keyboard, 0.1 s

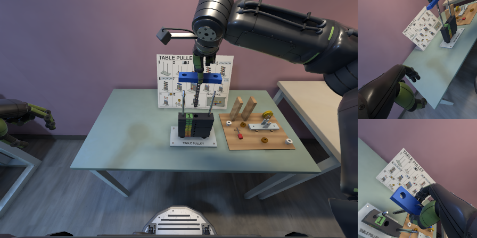R 75 254 426, 13 99 3, 0 -4 100, 35, tips 16 21 124, 24 71 125, 6 71 126, -10 43 56, -22 42 51. L -392 306 212, 0 100 0, -43 0 -90, 53, tips 15 -13 125, 24 -80 125, 6 -81 125, -10 -40 66, -21 -40 59. Base. Head 0 49. Camera 582, 0 75 66, 100 0 0

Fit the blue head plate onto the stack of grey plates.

R> d1 f1 s13 x15 L> d1
